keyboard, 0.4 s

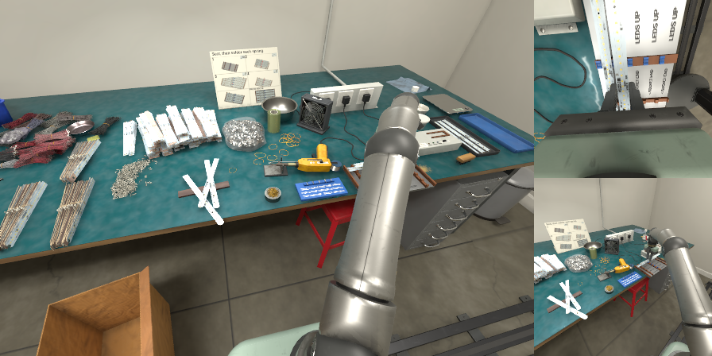R 433 563 676, 0 100 0, 24 0 -97, 20. Base. Camera 641, 0 70 72, 100 0 0

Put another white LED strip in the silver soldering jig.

> d7 f33 w1 e1 x20
